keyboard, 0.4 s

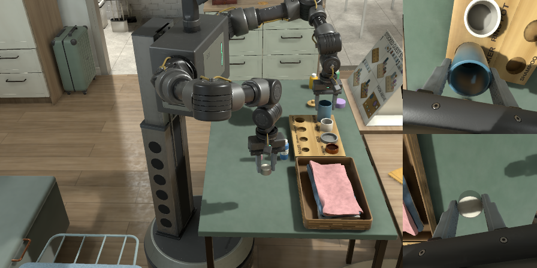R 156 929 1154, 0 100 0, -99 0 -13, 37. L 461 992 1619, 0 100 0, -100 0 6, 58. Base. Camera 1081, -3 56 83, 100 6 0

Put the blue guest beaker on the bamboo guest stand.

R> x3 L> f8 x5
